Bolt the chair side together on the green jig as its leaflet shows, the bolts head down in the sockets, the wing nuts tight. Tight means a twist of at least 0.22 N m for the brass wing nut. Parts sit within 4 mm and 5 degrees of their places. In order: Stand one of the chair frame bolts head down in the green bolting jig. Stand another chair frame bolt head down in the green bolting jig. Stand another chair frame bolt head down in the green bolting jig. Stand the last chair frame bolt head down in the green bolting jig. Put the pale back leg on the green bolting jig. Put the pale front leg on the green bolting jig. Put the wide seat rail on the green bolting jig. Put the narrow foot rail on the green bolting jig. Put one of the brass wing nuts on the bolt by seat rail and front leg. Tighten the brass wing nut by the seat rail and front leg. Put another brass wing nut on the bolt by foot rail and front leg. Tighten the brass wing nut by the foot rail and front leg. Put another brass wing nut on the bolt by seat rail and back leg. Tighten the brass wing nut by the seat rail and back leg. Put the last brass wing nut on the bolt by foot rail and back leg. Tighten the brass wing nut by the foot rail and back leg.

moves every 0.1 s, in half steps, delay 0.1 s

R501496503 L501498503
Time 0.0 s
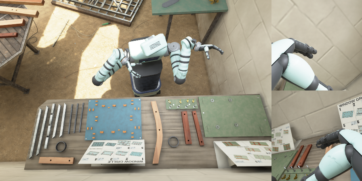C569 R490744378594534493492501400081t513490603i518589604m503590605e403775375 L613714386538492408408504461080t513510603i518411604m503411605e569779377

R502490505e487494512 L502492505
R500476509498500499500e468472537 L500476509498500499500e501490507
R499460511e458454557 L500460513e502478514
R499450511497500501500e461442561 L498448513e502470519
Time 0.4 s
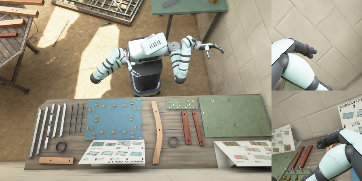C569 R490741379594534493492500400081t513490603i518589604m503590605e400771379 L613711387538491408408504461080t513510603i518411604m503411605e569777377

R501444507e468440555 L500444509e501468521
R501452503e478450545 L503456504499500502500e501478521
R503460499e481454538 L503462499e502482519
R503462499e485454535 L502462496e502482519
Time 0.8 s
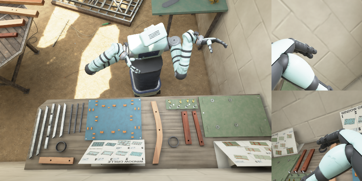C569 R490730380594534492492499400081t513490603i518589604m503590605e392758391 L613700389539491408408504461080t513510603i518411604m503411605e569769382

R500460500e486454533 L501460498e502480519
R500458500e486452533 L502458501e502478519
R502462501e489452530 L502462501e502480519
R503466499502500501500e490454529 L503468499e502484519
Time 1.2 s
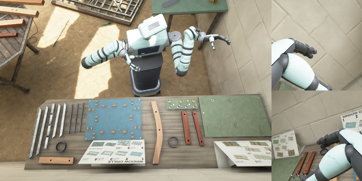C569 R490721379594534493492499400081t513490603i518589604m503590605e389747399 L613691388539491408408504461080t513510603i518411604m503411605e570763386

R502476496e488458528 L503476495503500499500e504492520
R503490495e491474522 L503490495e504502513
Re498490508 L503500499
L503500499
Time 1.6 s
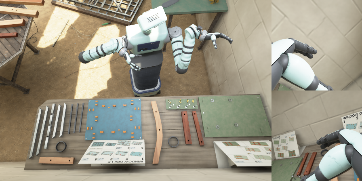C569 R490718379594535493492500400081t513490603i518589604m503590605e386738405 L613688387539492408408505461080t513510603i518411604m503411605e570761390

hold
hold
hold
R499494506500500500500 B502504499
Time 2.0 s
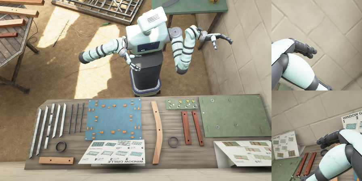C569 R490718378594535493492501400081t513490603i518589604m503590605e386738405 L613688386539492408408505461080t513510603i518411604m503411605e570761390

R500496504 B505513495
B509523491
B513532488
B517541486
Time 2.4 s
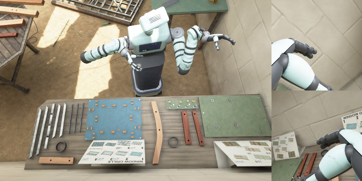C569 R495718377594534491490501400081t513490603i518589604m503590605e391738405 L617687383537492407407505463080t513510603i518411604m503411605e575761388

L508500502 B521549483
B523554481
B524557479
R501496503 B525559478
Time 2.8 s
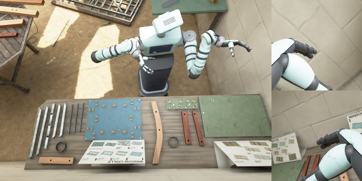C569 R514718372593535486485501401081t513490603i518589604m503590605e410738406 L637688371532492405405504468080t513510603i518411604m503411605e592761379

B525559479
B524557480
B522553481
B519547483
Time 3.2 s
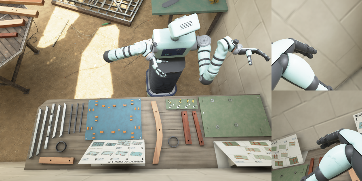C569 R535718364592535480479501402081t513490603i518589604m503590605e432738406 L658688355525492404403504474080t513510603i518411604m503411605e613761366

B516539486
B513531489
B509521492
B505511496
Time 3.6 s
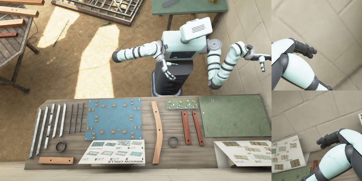C569 R548717359591535476475501403081t513490603i518589604m503590605e448738405 L670688345521492403403504478080t513510603i518411604m503411605e627761357

hold
hold
hold
hold
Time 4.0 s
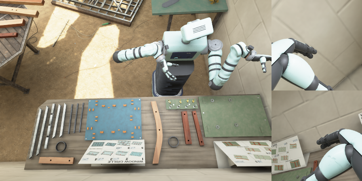C569 R548717359591534476474501403081t513490603i518589604m503590605e451738405 L670688345521492403402505479080t513510603i518411604m503411605e629761356

hold
hold
hold
hold
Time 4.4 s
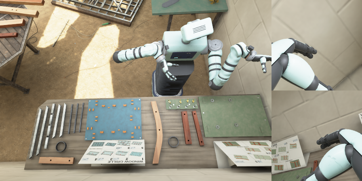C569 R548718359591535476474501403081t513490603i518589604m503590605e451738404 L670688344521492403402504479080t513510603i518411604m503411605e629761356

hold
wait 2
Li501500500
Lm501500500
Li502500500m502500500
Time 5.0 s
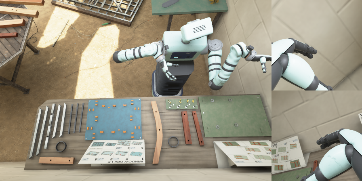C569 R548717359591535476474501403081t513490603i518589604m503590605e451738404 L670688344521492403402504479080t513510603i519411604m504411605e629761356

hold
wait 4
L501494502499500498500
L496480501498502487500
L485458496494506471500
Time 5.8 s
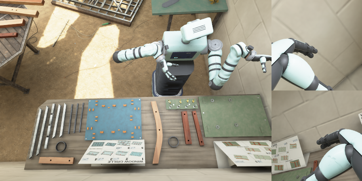C569 R548717359591535476474501403081t513490603i518589604m503590605e451738404 L670687344521491403403507479080t513510603i520411604m505411605e629761356

L467438492489510451500
L441426487489514430500e579512500
L413424483490520412500e602512507
L382442476492524398500e616512515
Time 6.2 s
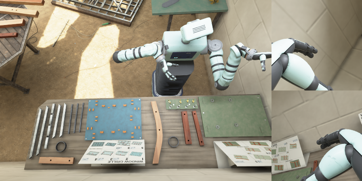C569 R548718359591535476474501403081t513490603i518589604m503590605e451738404 L659673341506480402413546485080t513510603i520411604m505411605e640762355

L355478468497530387500e629510529
L341530458507538383500e639506545
L341588452518546387500e641496560
L352648444537554400500e627482566
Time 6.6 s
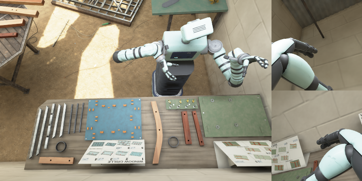C569 R548717359591535476474501403081t513490603i518589604m503590605e451738405 L625674332470494405475597502080t513510603i520411604m505411605e666762361

L366694445568552430500e584466549
L384720456592532454500e534460520
L412728472600510462500e505458504
L452722492594494463500e500460500
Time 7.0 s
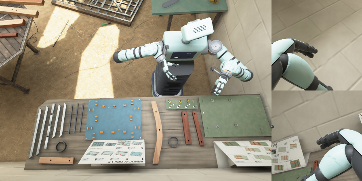C569 R548717359591535476474501403081t513490603i518589604m503590605e451738404 L596720321455558433526581553080t513510603i520411604m505411605e682757370

L491704510583482464500e498464499
L519678520573476463500e497470497
L536646525562476466500e496470499
L544614527548476470500e498474501
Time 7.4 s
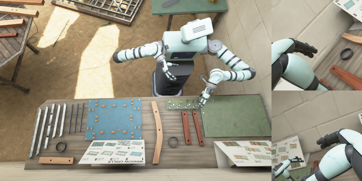C569 R548717359591535476474501403081t513490603i518589604m503590605e451738404 L596765324482595476529529591080t513510603i520411604m505411605e682750370

L541584524536480475500e496484499
L532554520525486480500e496488499
L519528512514492489500
L508506507506496495500
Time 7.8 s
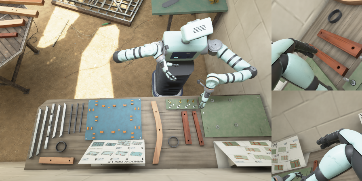C569 R548717359591535476474501403081t513490603i518589604m503590605e451738404 L605782329499600499519502598080t513510603i520411604m505411605e682746371

hold
hold
hold
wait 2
L501494504
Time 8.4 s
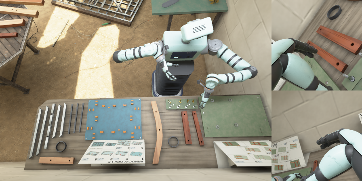C569 R548717359591535476474501403081t513490603i518589604m503590605e451737405 L605783330500600500518500598080t513510603i520411604m505411605e682745371

hold
hold
hold
L499532498t500495501i500508501m500506500
L496564493500498500500t500489501i500514501m500511500
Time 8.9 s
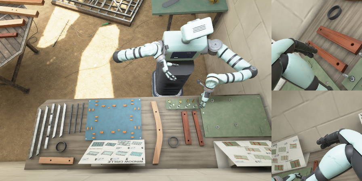C569 R548717359591535476474501403081t513490603i518589604m503590605e451737405 L605782330500600500518500598080t513510603i520411604m505411605e682745371

L496566491t500488501i500514501m500512500
L496556493499498502500t500487500i500511500m500512500
L497538497t500488500i500511500m500512500
L498524501t500488500i500511500m500512500
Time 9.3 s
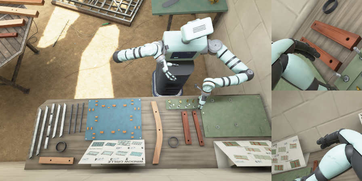C569 R548718359591535476474501403081t513490603i518589604m503590605e451737405 L604796328500600501516500599061t513498605i520426606m505423605e681754369

L499510502t500487500i500511500m500512500
Lt500489500i500512500m500512500
Lt500490500i500506500m500512500
Lt500492500i500506500m500505500
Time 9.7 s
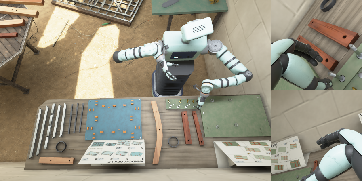C569 R548717359591535476474501403081t513490603i518589604m503590605e451737405 L604800327500600500516500599032t513484605i520440606m505438605e681756369

Lt500497500m500505500
Lt500500499i500502500m500501500
L501500502t500496499i500504499m500504499
L503514505t500499500i500502500m500501500
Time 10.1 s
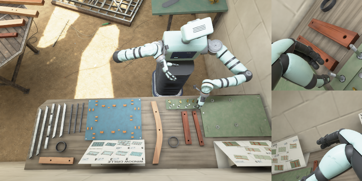C569 R548717359591535476474501403081t513490603i518589604m503590605e451737405 L604800327500600500516500599020t513478605i520445606m505445605e681756369

L502526507t500493499i500504499m500504499
L500524506t501488497i499506498m500506498
L501518504t500500501i500498500m500499500
L501514502t500504501
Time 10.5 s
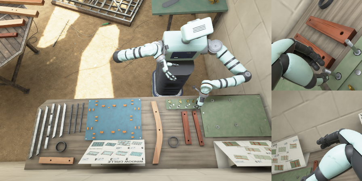C569 R548717359591535476474501403081t513490603i518589604m503590605e451737405 L604805328499600500516500599010t513472603i520449605m505449604e681759369

L499514502
hold
L501500502
hold
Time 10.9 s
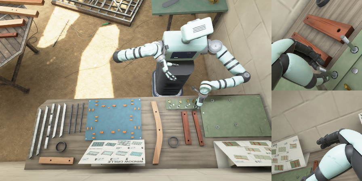C569 R548717359591535476474501403081t513490603i518589604m503590605e451737405 L604808328500600500516500599017t513475604i520446605m505446605e681762370

hold
Lt500497500i500503500m500502500
Lt500495500i500505500m500504500
Li500505500m500505500
Lt500496500i500505500m500505500
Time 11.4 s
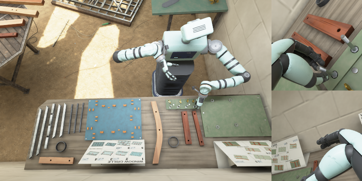C569 R548717359591535476474501403081t513490603i518589604m503590605e451737405 L604808328500600500516500599011t513473604i520449605m505448605e681762370

Lt500496500i500505500m500505500
Lt500496500i500505500m500505500
Lt500496500i500506500m500505500
Lt500499500i500502500m500505500
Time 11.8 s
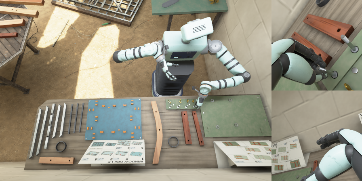C569 R548717359591535476474501403081t513490603i518589604m503590605e451737405 L604808328500600500516500599002t513469605i520454606m505454605e681762370

Lt500499499i499502499m500500499
Lm500499499
hold
Lt500497499i500502499m500501500
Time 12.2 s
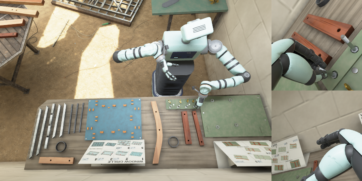C569 R548717359591535476474501403081t513490603i518589604m503590605e451737405 L604808328500600500516500599001t513469604i520455606m505455605e681762370

Lm500501500
L501494502t500498500
L501486502
L502472501
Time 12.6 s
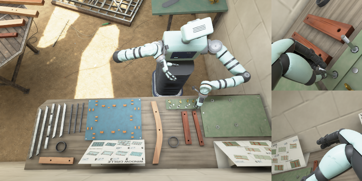C569 R548717359591535476474501403081t513490603i518589604m503590605e451737405 L604807328500600500516500599001t513469604i520455605m505455605e681761370

L514452494
L534440485
L568450468
L597470451
